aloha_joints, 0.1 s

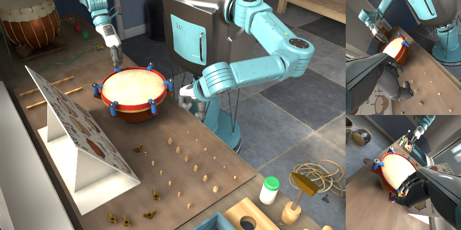R joints 96 41 -75 112 89 -64 -1, 489 -66 173, 0 0 -100, 32 95 0, 20, tips 13 29 125, 21 63 126, 5 65 126. L joints 97 65 -78 84 123 -87 -76, 507 338 162, 0 -1 -100, 9 100 -1, 19, tips 17 -23 107, 17 -70 108, 6 -44 74. Torso joints 188. Base. Camera 1046 799 790, -52 -53 -67, -71 71 -1
[1.701, 1.131, -1.356, 1.459, 2.144, -1.515, -1.323, 0.19, 0.017, -0.023, 0.107, 0.017, -0.070, 0.108, 0.006, -0.044, 0.074, 1.684, 0.715, -1.316, 1.958, 1.551, -1.121, -0.014, 0.21, 0.013, 0.029, 0.125, 0.021, 0.063, 0.126, 0.005, 0.065, 0.126, 0.188, 0.000, 0.000, 0.000]

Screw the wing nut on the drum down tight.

[1.701, 1.132, -1.356, 1.461, 2.143, -1.515, -1.321, 0.19, 0.017, -0.023, 0.107, 0.017, -0.070, 0.108, 0.006, -0.043, 0.073, 1.703, 0.729, -1.345, 2.065, 1.342, -1.130, 0.374, 0.05, 0.021, 0.033, 0.124, 0.021, 0.063, 0.126, 0.004, 0.059, 0.123, 0.188, 0.000, 0.000, 0.000]
